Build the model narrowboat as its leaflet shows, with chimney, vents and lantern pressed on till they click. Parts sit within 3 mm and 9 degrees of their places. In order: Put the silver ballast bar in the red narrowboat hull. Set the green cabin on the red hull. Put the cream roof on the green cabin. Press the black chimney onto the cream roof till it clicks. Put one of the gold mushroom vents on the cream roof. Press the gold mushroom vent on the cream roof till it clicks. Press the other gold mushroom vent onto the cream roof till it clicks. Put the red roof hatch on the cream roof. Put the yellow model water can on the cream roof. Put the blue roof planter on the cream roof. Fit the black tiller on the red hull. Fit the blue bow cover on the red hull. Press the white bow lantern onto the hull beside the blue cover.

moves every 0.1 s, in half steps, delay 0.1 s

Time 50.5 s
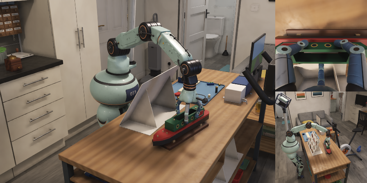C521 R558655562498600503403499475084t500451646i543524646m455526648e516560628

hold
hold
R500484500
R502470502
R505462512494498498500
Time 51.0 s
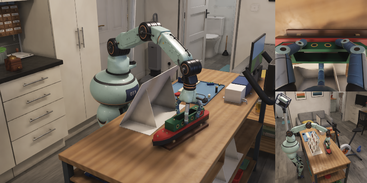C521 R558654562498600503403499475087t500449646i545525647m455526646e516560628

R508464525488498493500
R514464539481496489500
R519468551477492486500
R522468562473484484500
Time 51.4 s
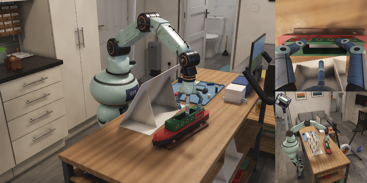C521 R560646566503600494404501473087t500449646i545525647m455526646e514547635

R524470568471476484500
R529470578469466484500
R533474582469456486500
R536476587470448492500
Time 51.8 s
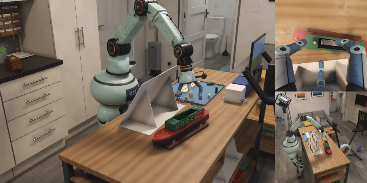C521 R567638583520594473413505451087t500449646i545525647m455526646e510525655

R537480585474442498500
R534488586480440507500
R528496588483440513500
R526502590491438519500
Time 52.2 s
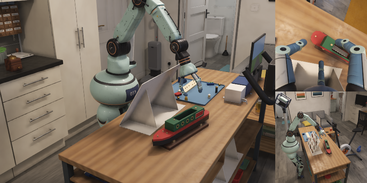C521 R575635602533589468442492419087t500449646i545525647m455526646e508518666

R522506590496438524500
R519508585502442528500
R517508581506444530500
R517510581510442533500
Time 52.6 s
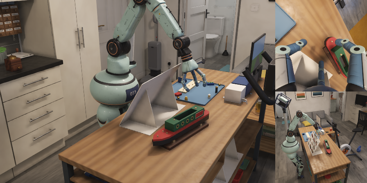C521 R578636619530593477480483404087t500449646i545525647m455526646e509517670

R513512577510444533500
R513514579510444529500
R513514583507442522500
R511516585501440514500
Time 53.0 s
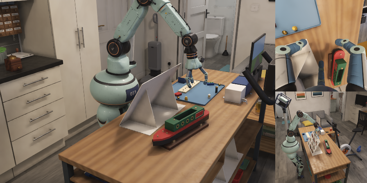C521 R581638637514599492526489404087t500449646i545525647m455526646e515519673

R508516591500436506500
R508516591498436502500
R508516589498436500500
R508518589498436500500
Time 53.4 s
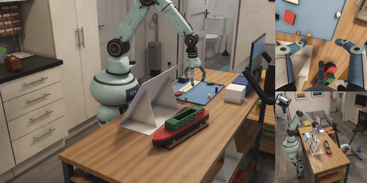C521 R583642659510599497572491432087t500449646i545525647m455526646e518519682

R508520591496436500500
R508522593496436500500
R506522593496436500500
R506522589496436500500
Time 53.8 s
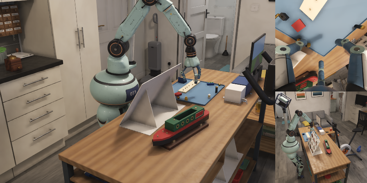C521 R584647679510599499596490475087t500449646i545525647m455526646e521519689

R506522591498436500500
R506528599498438500500
R505534603498442500500
R501542602498452500500
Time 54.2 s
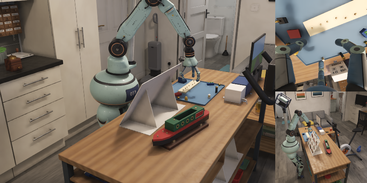C521 R586651697511599501598489517087t500449646i545525647m455526646e525521695

R500548594500466502500
R499546580499480512500
R500540560495490520500
R500530534497498514500
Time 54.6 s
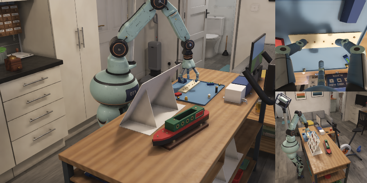C521 R585662719504600501589496545087t500449646i545525647m455526646e535530708

R499522514500500506500
hold
R500502500
hold
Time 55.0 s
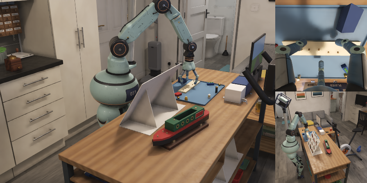C521 R585666722499600499589501546087t500449646i545525647m455526646e537532709

hold
R500506500
R498512500502500498500
R500510500
R500508500
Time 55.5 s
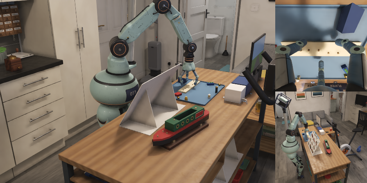C521 R585667722500600500589500545087t500449646i545525647m455526646e537533709

R500516500
R500522500
R502520500
R500514500
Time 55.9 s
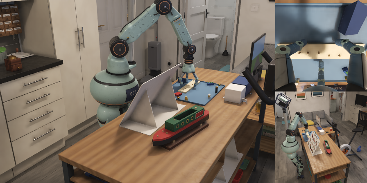C521 R585671722500600500589500545087t500449646i545525647m455526646e540536710

hold
hold
hold
Rt500505500i496498500m510494500
hold
